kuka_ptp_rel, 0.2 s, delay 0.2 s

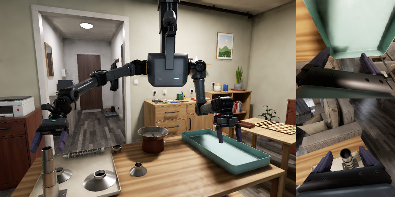R joints 67 53 -78 44 -24 12 -105, 743 -559 209, 80 10 -60, 13 -99 0, 83. L joints 5 4 -1 108 3 -95 -2, 509 275 123, 31 6 -95, -2 100 5, 94. Torso joints 441. Base. Camera 1298 -196 473, -99 3 -14, 3 100 0

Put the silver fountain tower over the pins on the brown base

R: PTP_REL {A1 -0.01, A2 -0.19, A3 -0.07, A4 -0.38, A5 0.06, A6 0.19, A7 -0.06}
R: GRIP(70.0)
